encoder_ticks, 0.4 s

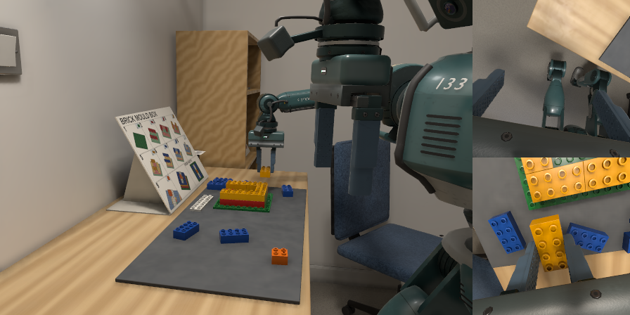R joints 70 102 -78 102 -88 82 -77, 307 -551 88, -1 0 -100, 98 -21 -1, 30. L joints 128 57 -101 120 118 -98 62, 350 226 272, 0 0 -100, 0 -100 0, 110. Torso joints 323. Base. Camera 499 632 368, -8 -98 -20, -100 8 2
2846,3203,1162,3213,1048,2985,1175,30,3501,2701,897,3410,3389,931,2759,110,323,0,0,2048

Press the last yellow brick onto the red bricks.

2855,3023,1231,3161,1008,3072,1306,0,3501,2701,897,3411,3389,931,2759,110,323,0,0,2048
